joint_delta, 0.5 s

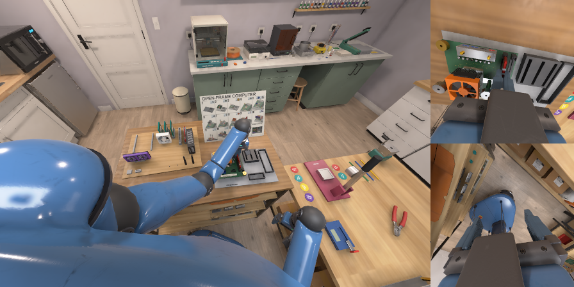R joints 6 -20 132 0 -112 9, 300 -240 876, 0 0 -100, -26 -97 0, 94. L joints -16 31 78 0 -109 43, 589 68 923, 0 0 -100, 45 -89 0, 5. Torso joints 705. Base. Head 20 52. Camera 100 26 1624, 58 21 -79, 34 -94 0

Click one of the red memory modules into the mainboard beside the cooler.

L499496495499509501495 B500500500 E499500
